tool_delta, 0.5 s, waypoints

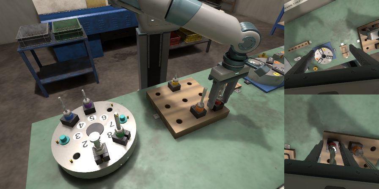R 282 454 445, 0 100 0, -92 0 -40, 60. L 551 167 513, 0 100 0, -98 0 -19, 128. Camera 481, -2 67 74, 100 3 0

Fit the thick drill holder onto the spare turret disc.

R499502500 L500500500500500500500
